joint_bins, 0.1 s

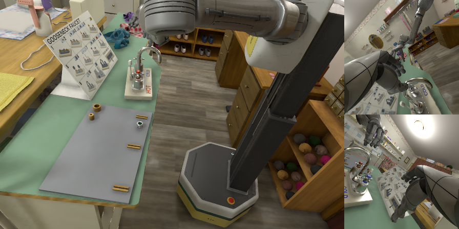R joints 58 66 -87 87 21 31 52, 698 -210 1032, 27 55 -79, 35 70 62, 104, tips 9 -10 133, 25 112 135, 6 113 135, -11 113 131. L joints 85 65 -103 125 28 -8 57, 556 35 1097, 12 -32 -94, -32 88 -34, 29, tips 15 -28 134, 25 -73 136, 6 -73 135, -12 -73 131. Torso joints 815. Base. Camera 273 934 1479, 11 -75 -66, -96 -25 12

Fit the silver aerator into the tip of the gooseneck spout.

128 128 128 128 128 128 128 255 128 128 128 128 128 128 128 128 128 128 128 128 128 128 128 128 128 128 128 74 128 128 128 127 126 128 128 128 128 128 128 128 128 128 128 128
